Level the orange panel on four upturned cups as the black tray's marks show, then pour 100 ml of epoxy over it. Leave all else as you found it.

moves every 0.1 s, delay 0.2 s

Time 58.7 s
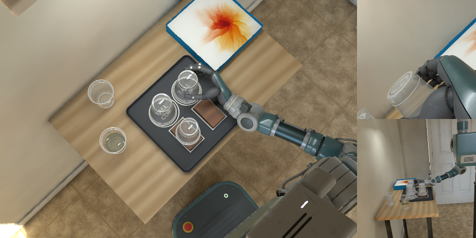C577 R514783342400507502501484599073t516502624i521590626m504590626r487590622l472589609e630765278

R523466501506493498500l500506497
R505463502514486496500
R485466502522480495500
R475474501527479495500
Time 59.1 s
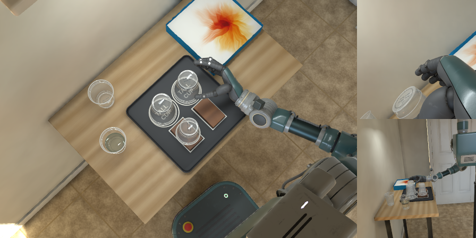C577 R522770342401511492490474596089t515494624i521599626m504598626r487599622l473596606e641751288

R474483497530481495500
R474489492532484496500
R474491490533485498500
R473493489533486500500
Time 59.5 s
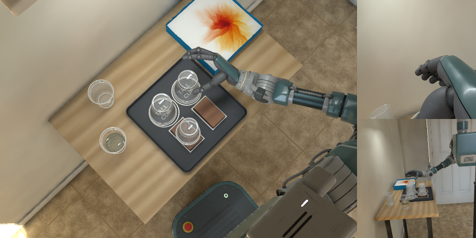C577 R511763341407525473463439570089t515494624i521599626m504598626r487599622l473596607e635740309

R473494489534487501500
R472496489534488502500
R471496489534488501500
R469496490534489501500
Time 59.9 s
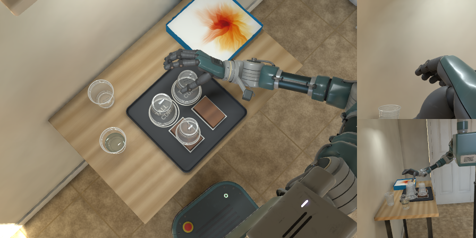C577 R501761337412537471455416531089t515494624i521599626m504598626r487599622l473596607e624741318

R469497491534489500500
R468498492534489500500
R468498493535489499500
R469499493534488499500
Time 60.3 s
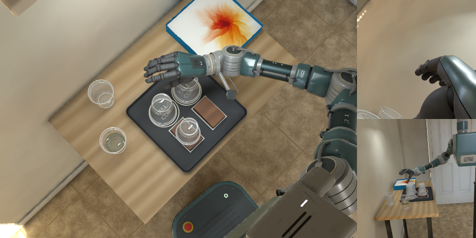C577 R486761333416550480456414473089t515494624i521599626m504598626r487599622l473596607e611740326

R470499494533487499500
R470500494533486499500
R469500495533485499500
R470501495532484500500
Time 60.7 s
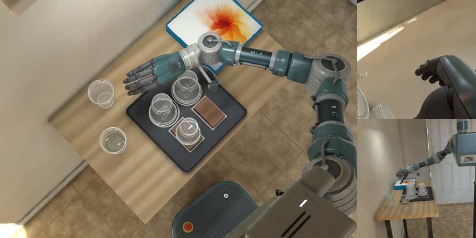C577 R473761331419558491465440428089t515494624i521599626m504598626r487599622l473596607e596734333

R471503495532483501500
R474510496531482503500
R478517498530482504500
R487531500525485505500
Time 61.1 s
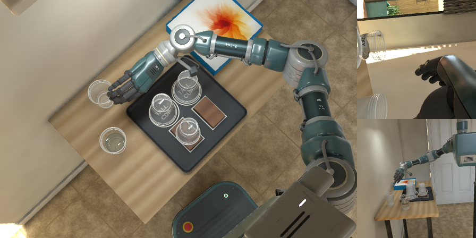C577 R461763330419558499488480403089t515494624i521599626m504598626r487599622l473596607e580728337

R496540501520488505500
R503537501512494504500
R505525501506498503500
R504513500
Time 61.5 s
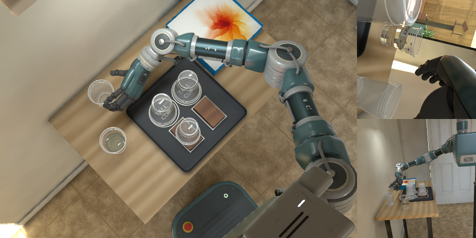C577 R458778331415552500505509401089t515494624i521599626m504598626r487599622l473596607e573732335

hold
hold
hold
R495506498t500503500i500498500m500498500r500497500l499501500
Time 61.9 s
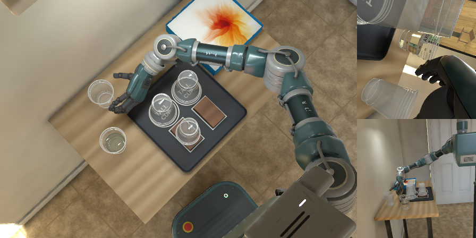C577 R459781332414551501505511401089t515494624i521599626m504598626r487599622l473596607e573734334

R490514498500501500500t500506501m500499500
R486519497t500520502i499491502m500495500r500498500
R484520498t499502501i499500500m500500499
R484520498501500499500t500512500i500494500m500497499l500501500
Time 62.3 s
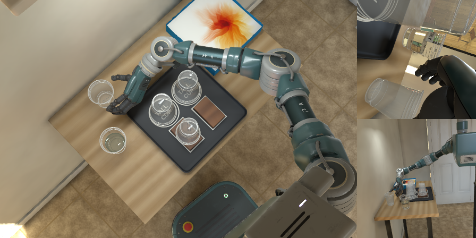C577 R455786331414551502505511401078t516502625i521595626m504596626r487597622l472597606e569736332

R486520498t500491498i500505498m500501500
R489517498t500498499i500502499m500499500
R491514499t500490498i500504499m500501500
R495507499t500494499m500501500
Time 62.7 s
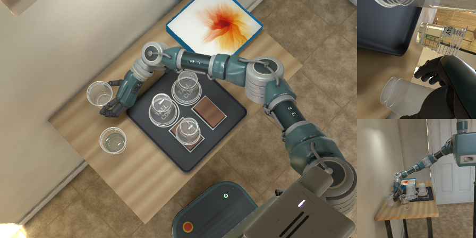C577 R449795331414552502505511401077t515503625i521595625m504595625r487597622l473596607e560740328

R498502499
Rt500498500
hold
Rt500504500i500496500m500497500r500497500l500497501
Rt500506500i500494500m500495500r500495500l500495502
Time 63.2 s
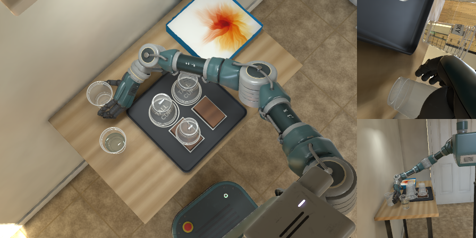C577 R448797331414552502505511401083t515497624i521596625m504596625r487596622l473596607e558740327

Rt500506500i500494500m500495500r500495500l500495502
Rt500506500i500494500m500495500r500495500l499495501
Rt500506500i500494500m500495500r500495500
Rt500505500i500494500m500495500r500495500l500496500
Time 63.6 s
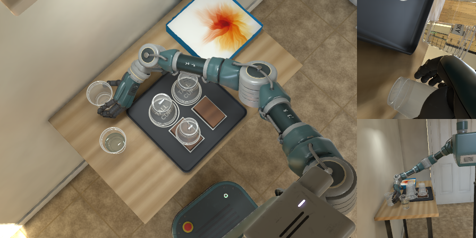C577 R448796331414552502505511401071t515504624i521589625m504590625r487591622l473588609e558740327

Rt500505500i500494500m500495500r500495500l500496500
Rt500505500i500494500m500495500r500495500l500496500
Rt499500500i500499500m500495500r500495500l500496500
Rm500495500r500495500l500501500
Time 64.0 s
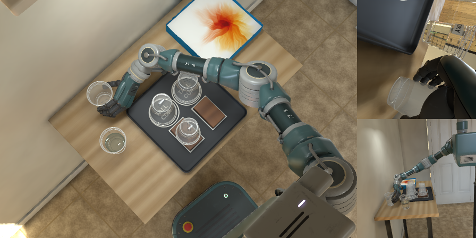C577 R448796331414552502505511401059t515509624i521582625m504584625r487584622l473583610e558740327

Rt500503500i500499500m500501500r500495500
Rt500507500i500497500m500501500l500501500
R500498498r500499500l500501500
R500489498t500506500m500499500
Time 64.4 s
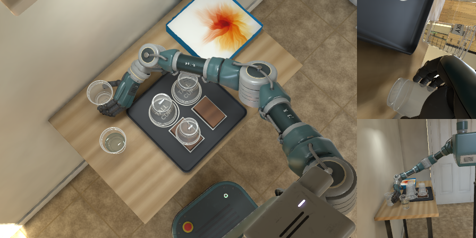C577 R448796331414552502505511401059t515508624i521581625m504583625r487580622l472584610e558740327

R500477499
R500464499l500501500
R501455499499501500500
R503448498496503501500
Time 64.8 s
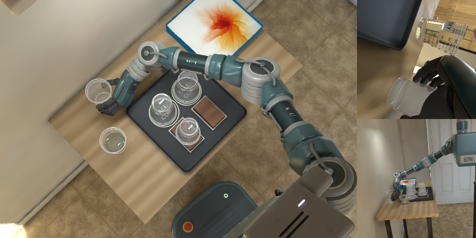C577 R448785331414552502505511401058t515509624i521581625m504583625r487581622l472585609e560737330

R507448499491506501500
R514455500483512500500
R520463500476517501500
R524477500471519502500
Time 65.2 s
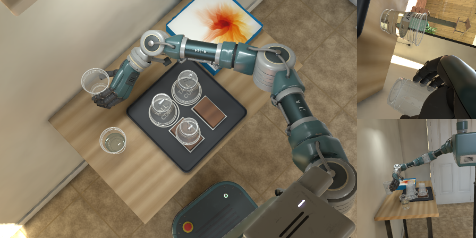C577 R451767332415552504494498400058t515509624i521581625m504583625r487581622l472585609e570730335

R525487501469519503500
R525494502468518504500
R526496502467516505500
R526497502467514507500
